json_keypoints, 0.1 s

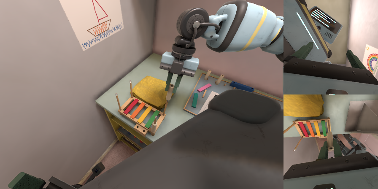R 358 -281 239, -16 22 -96, -81 -58 0, 17. L 225 92 306, 0 -20 98, 77 63 13, 110. Base. Head -30 50. Camera 160 -38 551, 56 -32 -76, -50 -87 0
{"right": {"points": [376.8, -307.4, 354.0, 372.6, -269.8, 238.5, 342.4, -291.5, 238.6]}, "left": {"points": [225.1, 116.0, 188.0, 274.5, 133.1, 314.1, 175.0, 51.1, 297.1]}, "base": [0.0, 0.0, 0.000], "head": [-0.525, 0.871]}

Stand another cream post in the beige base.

{"right": {"points": [376.5, -307.0, 349.1, 365.6, -274.8, 233.6, 349.4, -286.5, 233.6]}, "left": {"points": [225.2, 116.1, 188.2, 274.5, 133.2, 314.3, 175.1, 51.2, 297.3]}}
